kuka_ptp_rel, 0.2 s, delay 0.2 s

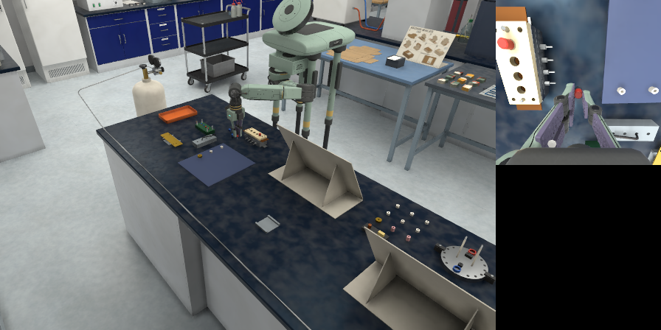R joints -73 105 82 114 73 92 49, 650 106 69, -1 0 -100, 100 -2 -1, 12. Torso joints 610. Base. Camera 1719 1460 1027, -54 -63 -56, -76 65 0

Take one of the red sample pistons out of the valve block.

PTP_REL {A1 0.13, A2 -0.63, A3 1.03, A4 0.33, A5 1.01, A6 -0.71, A7 -0.23}
GRIP(0.0)
